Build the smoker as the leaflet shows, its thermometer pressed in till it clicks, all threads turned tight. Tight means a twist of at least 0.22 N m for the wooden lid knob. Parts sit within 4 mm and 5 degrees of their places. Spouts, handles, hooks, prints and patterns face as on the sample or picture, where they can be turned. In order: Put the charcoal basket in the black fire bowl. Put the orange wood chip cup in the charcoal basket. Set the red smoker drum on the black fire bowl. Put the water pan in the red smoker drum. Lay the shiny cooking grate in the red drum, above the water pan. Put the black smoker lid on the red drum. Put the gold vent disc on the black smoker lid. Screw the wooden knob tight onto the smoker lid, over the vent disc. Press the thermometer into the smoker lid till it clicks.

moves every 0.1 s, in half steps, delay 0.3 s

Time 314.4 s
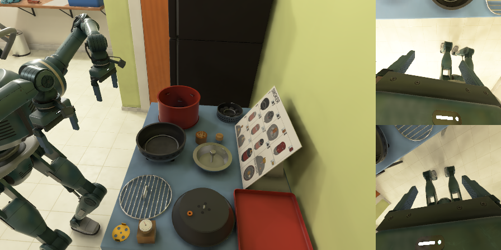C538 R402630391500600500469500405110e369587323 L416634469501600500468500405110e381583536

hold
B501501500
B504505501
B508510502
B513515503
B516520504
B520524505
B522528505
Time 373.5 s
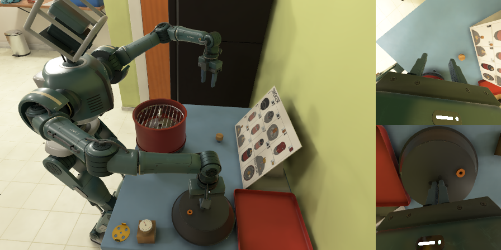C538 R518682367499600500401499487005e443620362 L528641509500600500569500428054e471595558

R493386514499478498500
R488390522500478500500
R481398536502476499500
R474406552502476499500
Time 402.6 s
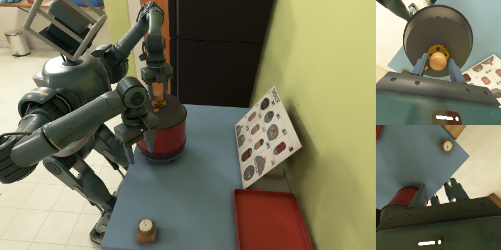C538 R468628372500600500431500428058e404598339 L473626451500600501587500549050e461565525

L500500500500396500500e475480491
L500500500500396500500e487490495
L500500500502394499500e492494497
L500500500501394497500e497498499
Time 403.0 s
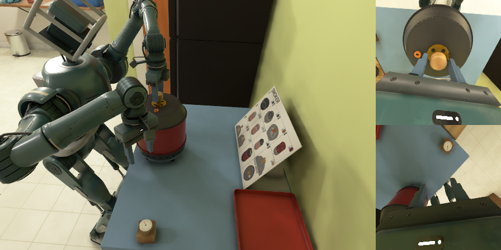C538 R467628372500600500431500428058e404598339 L473626451500600501515499599050e453558522

L500500500499396498500e501502502
L500500500500418500500
L500500500500460500500
hold
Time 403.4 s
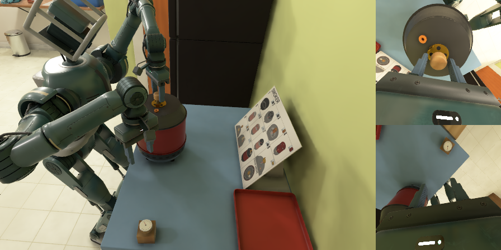C538 R468628372500600500431500428058e404598339 L473626451500600501439500580050e451557521

hold
hold
L499500498
L500500496500500500460
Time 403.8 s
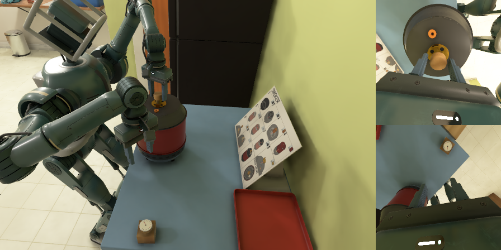C538 R468628372500600500431500428058e404598339 L473626451500600500415500552050e450556521

L500502496500500500460
L499502498500500500460
L500500500500500500462
L500500500500508500500
L500500500500544500500
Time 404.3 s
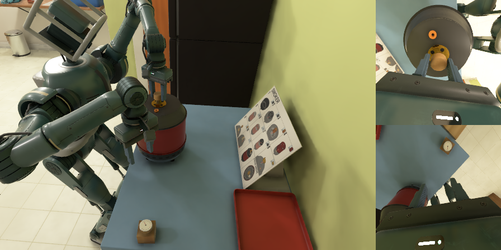C538 R468628372500600500431500428058e404598339 L472626450500600500415500552038e450556520

L500500500501582502500
L500500500501600502500
L500500500501602502500
L500500500499602503500
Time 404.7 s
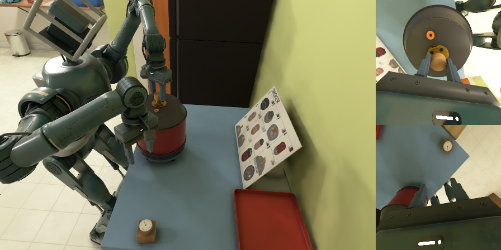C538 R467628372500600500431500428058e404598339 L472626450500600500423500564036e452557521

L500500500501602502500
L501500497501602502500
L501500497501598502500e528528504
L501500497501574502500
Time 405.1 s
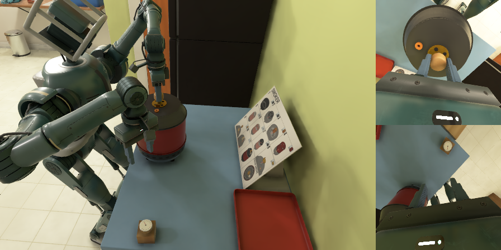C538 R468628372500600500431500428058e404598339 L473626451501600500488500599036e460564524

L501500497500550500500
L500500496498538501500
L500500496500534500500
L500500496500532500500
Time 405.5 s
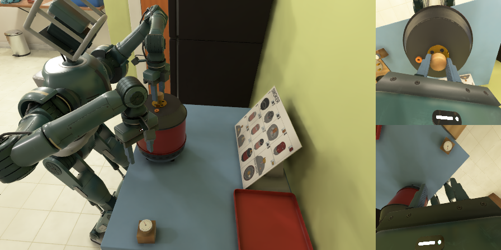C538 R468628372500600500431500428058e404598339 L473626451500600501554499584036e466570525

L500500496498538501500
L500500496498562501500e513514499
L500500496499588503500
L498500496499600503500
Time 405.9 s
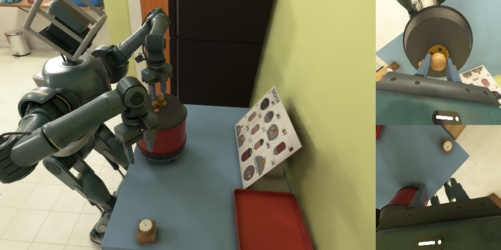C538 R468628372500600500431500428058e404598339 L473626451500600501575499567036e468573525

L498500496499604503500
L498500496499604503500e516526497
L498500496499602503500
L498500496500602504500
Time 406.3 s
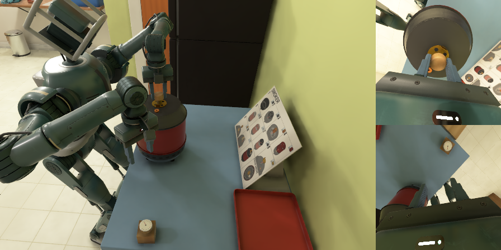C538 R468628372500600500431500428058e404597339 L473626451501600501599499513036e472577525

L498500496500604504500
L497500497500604504500e515526494
L497500499502602504500
L497500499502604504500e507512495
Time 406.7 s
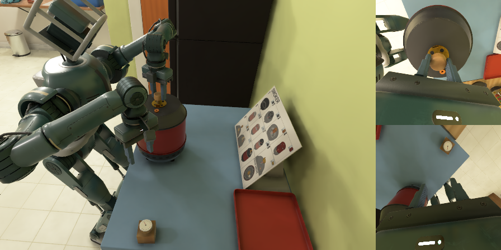C538 R468628372500600500431500428058e404598339 L473626451502600501580499440036e476583525

L497500499502604504500e500502496
L498500501503602503500e500502496
L498500501503602501500e498498496
L498500501503602501500
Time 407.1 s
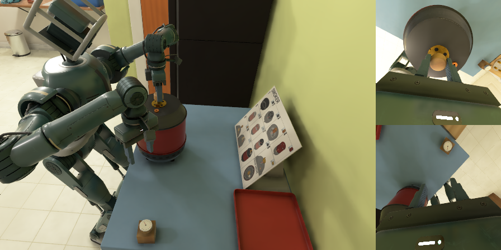C538 R468628372500600500431500428058e404597339 L473626451501600499514499401036e478588524

L499500503503604501500e499498498
L501500502503604501500e499496498
L501500502500596500500
L500500500500560500500
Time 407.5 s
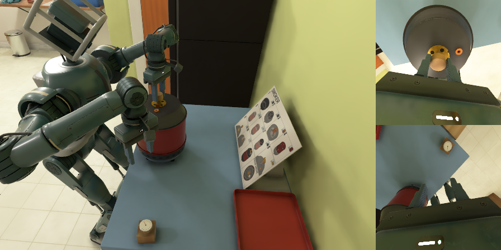C538 R467628372500600500431500428058e404598339 L473626451500600500440500420036e479589524

hold
hold
hold
L500500500500500500514
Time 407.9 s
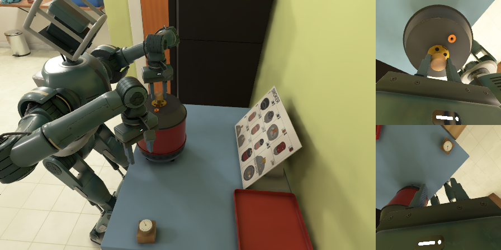C538 R468628372500600500431500428058e404597339 L473626451500600500404500472036e479590523

L503500501
hold
hold
L498500501502478499500
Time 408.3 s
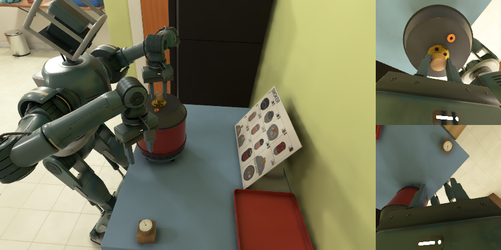C538 R468628372500600500431500428058e404598339 L473626451500600500404500473041e480591523

L498500501502436499500e491480504
L499500498500406500500
L500500500499398498500
L500500500499398498500e485472506
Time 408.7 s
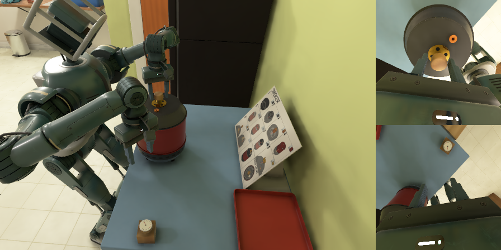C538 R468628372500600500431500428058e404598339 L473626451500600501406500467050e479590523

L500500500500398500500
L500500500500398500500
L500500500502396499500e482470503
L500500500502396499500
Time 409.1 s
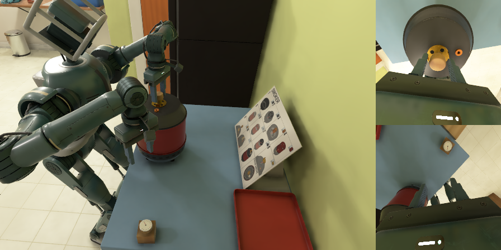C538 R468628372500600500431500428058e404598339 L473626451500600500453500412050e477585525

L500498500499398498500
L500500500499398498500e477470503
L498500501500398500500
L497500499500398500500
